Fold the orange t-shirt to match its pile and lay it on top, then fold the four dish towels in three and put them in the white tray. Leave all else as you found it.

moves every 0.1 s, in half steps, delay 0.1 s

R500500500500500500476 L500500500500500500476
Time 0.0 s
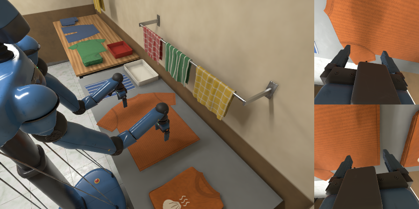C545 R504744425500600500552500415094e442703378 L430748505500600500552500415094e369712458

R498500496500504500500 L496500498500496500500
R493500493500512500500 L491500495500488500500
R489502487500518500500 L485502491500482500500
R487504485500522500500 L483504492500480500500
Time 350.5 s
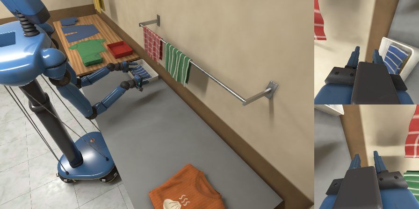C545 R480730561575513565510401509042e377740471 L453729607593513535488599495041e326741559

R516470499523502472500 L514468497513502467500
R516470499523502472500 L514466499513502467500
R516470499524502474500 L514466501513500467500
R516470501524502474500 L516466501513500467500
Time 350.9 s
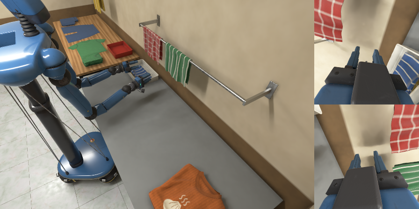C545 R484723560576485564489401491042e379740472 L456722607593486534514599505041e328740559

R516470501522502474500 L516466499511500469500
R516470501520502474500 L514468501511500469500
R516472501520502476500 L512468503511500469500
R516472501520502478500 L512470503511502471500
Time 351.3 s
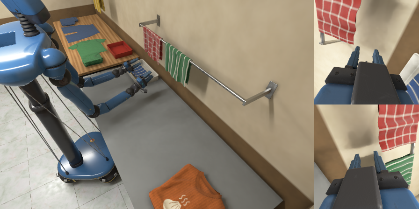C545 R487717561571461558469408475042e385738477 L460715607586460532537592513041e335738562

R514472501518502478500 L512472503510500475500
R514474501516500478500 L511472505510500475500
R512478501516500480500 L509474505508500477500
R510480501515502485500 L509478505506500481500
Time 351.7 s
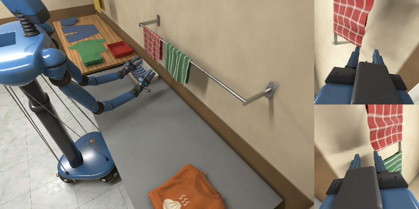C545 R491711561563442551455419464042e393734482 L463708608576442528555581520041e344735565

R506488501507502491500 L504486502505500487500
hold
hold
L498498500
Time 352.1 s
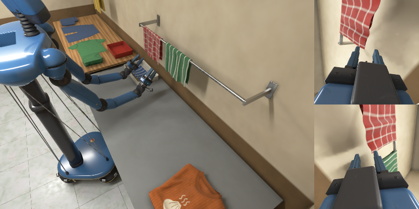C545 R492710561560436547450423460042e395732484 L464706608572435526561576522041e347733566

hold
hold
L502500500
hold
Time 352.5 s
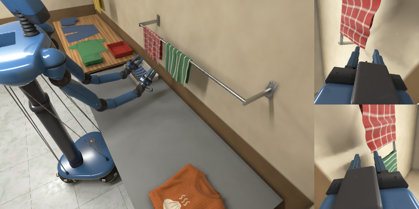C545 R492710561560436548450423460042e395733484 L463706609572435526561576522041e347733566

hold
hold
R500490500502500498500 L504492502500500498494
R500482500504500496500 L508486503502500496500
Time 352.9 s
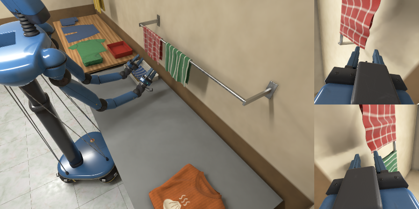C545 R492709561560435547449424460042e395732484 L464705609571435526561576522041e347733566

R502478502505500493500 L510482503503500494500
R502478502505500493500 L513480505503500494500
R504476502504500496500 L515478507501500494500
R506474501504500496500 L515476509502500496500
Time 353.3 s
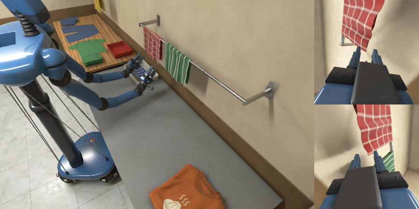C545 R493704561557431545446427457042e397731486 L467701610568431525565573524035e352730568

R511474505 L517476510
R515478511502500498500 L519478512500498498500
R519478512502500498500 L519480512500498498500
R521478512 L519478510
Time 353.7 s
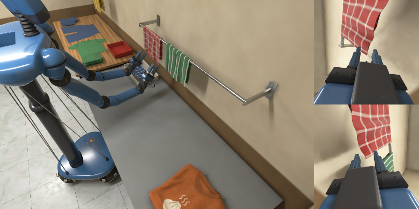C545 R496699563556429544445429456042e401728489 L471696612567430525566571525035e357727570

R515478511 L515478509
R509478507 L509478505
R504478504 L504478504
R502482502 L502480502
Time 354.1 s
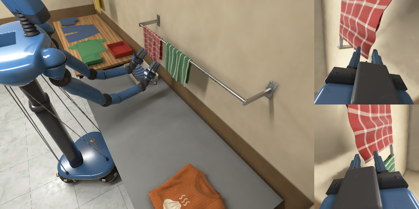C545 R499694565556429544445429456042e403726491 L474692614567430525566571524035e360725571

R502490500
L500496500
hold
hold
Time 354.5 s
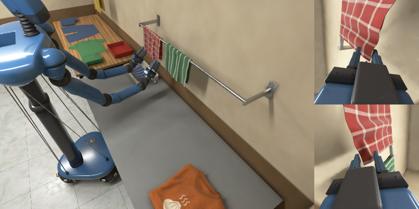C545 R499693565556429544445429456042e404726491 L474690614567430525566571524035e360725571

hold
R498498500
hold
L498500498
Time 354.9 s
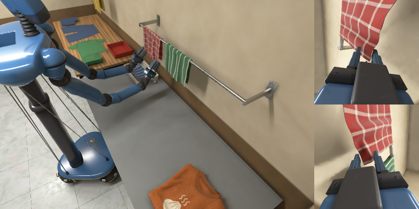C545 R499693565556429544445429456042e404726491 L474690614567430525566571524035e360725571

hold
hold
hold
R500500498500500500460 L498500498500500498464
R500500500500500500460 L496502498
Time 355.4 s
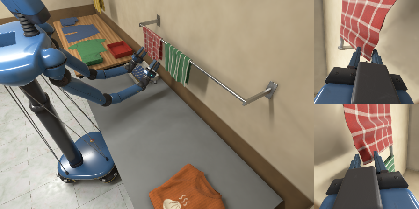C545 R499693565556429544445429456042e403726491 L473690614566430525566571524035e360725571

R500500500500500498460
R498498500500500498490
R498498498500500500491
R500498500500500500495
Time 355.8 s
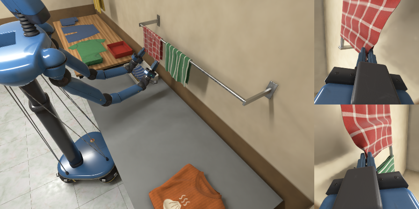C545 R499693565555429544444430456004e404726491 L473691614566429525566571524002e359725571

hold
R500500500500500500484
hold
hold
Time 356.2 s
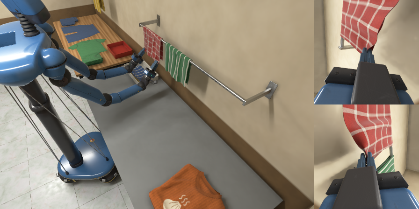C545 R499693565555429544444430456003e404726491 L473691614566429525566571524002e359725571

hold
hold
hold
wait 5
R485498491495500509500 L481500488497500508500
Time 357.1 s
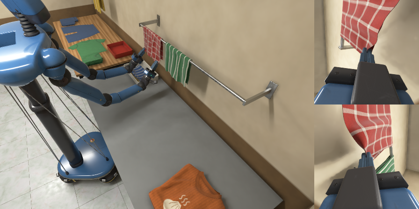C545 R499693565555429544444430456003e404726491 L473691614566429525566571524002e359725571

R470496483487500515500 L464502477494502519500
R462494477486500517500 L453502470494502521500
R464490477487500515500 L455498472494502519500
R479496486493500511500 L472502485
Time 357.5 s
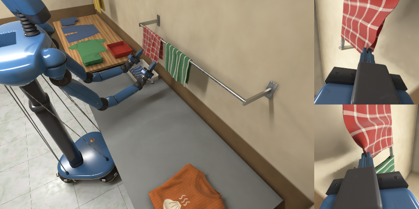C545 R493692562563440549452420463003e393734482 L465691609575440527557580521002e345734565

L494502497498500504500
hold
hold
hold
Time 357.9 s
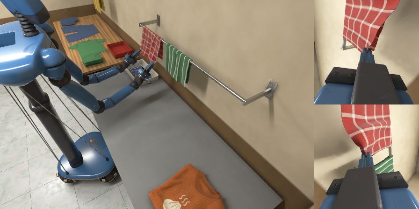C545 R492692561564443550455418464003e391735482 L464692608577443528554582519002e343735565

hold
R496496496 L496496498
R496496496498500500500 L496498500
hold
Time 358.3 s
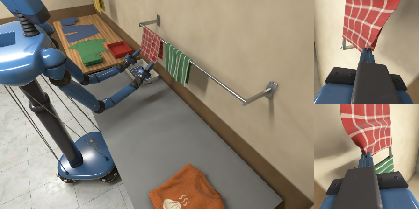C545 R491691560564442551455418464003e391735481 L463691608577443528554582519002e343735565

hold
hold
hold
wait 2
B499499500
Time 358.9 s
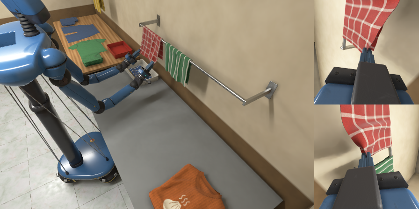C545 R491691560564443551455418465003e391735481 L463691608577443528554582519002e343735565

B495494500
L500498498 B488485500
B480475500
B475469499
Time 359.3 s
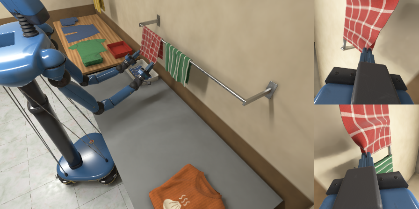C545 R490692554564443551455418465003e390735474 L462692602577443528554582519002e342735557

B473466499
B474467499
L500502504500500500500 B478472500
B484480500
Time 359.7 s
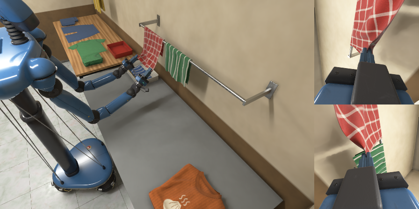C545 R487691532564443551455418464003e387735455 L459690580577442527554582520002e339735539

B492490500
R501502510
hold
R501502508500500500500 L501502506
